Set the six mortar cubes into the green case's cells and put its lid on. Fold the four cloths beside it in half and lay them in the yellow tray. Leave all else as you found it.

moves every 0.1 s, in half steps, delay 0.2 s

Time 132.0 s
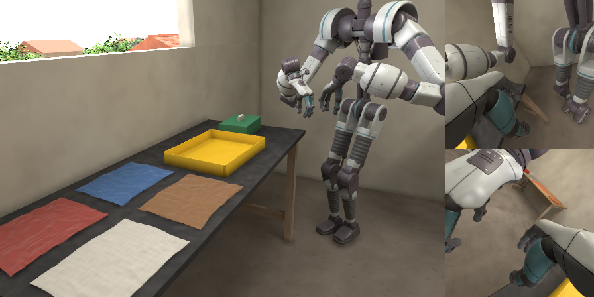C520 R598595633499600501529501404061t521518653i530598654m506598654e609598750 L636595645500600500529500404060t521482654i530402655m506402655e736570569

B504529480
B504527481
B503525482
B503523483
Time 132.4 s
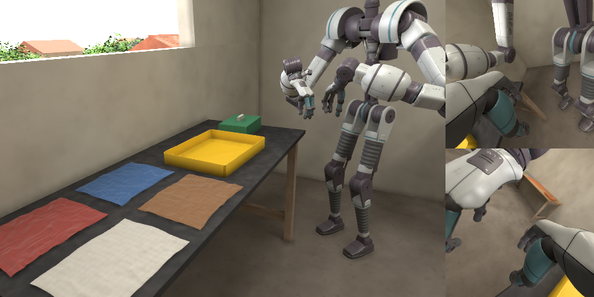C520 R598595627499600501522501403061t521518653i530598654m506598654e616598743 L636595636500600500523500403060t521482654i530402655m506402655e731570554

B502521485
B502518487
B502516489
B502514490
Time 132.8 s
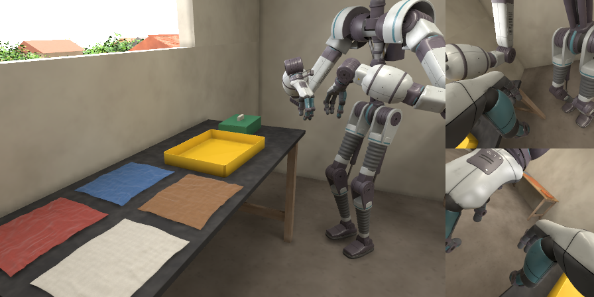C520 R597595622499600501517501401061t521518653i530598654m506598654e621598738 L636595629500600500518500402060t521482654i530402655m506402655e726570543

B501512492
B501509494
B501507496
B501504497
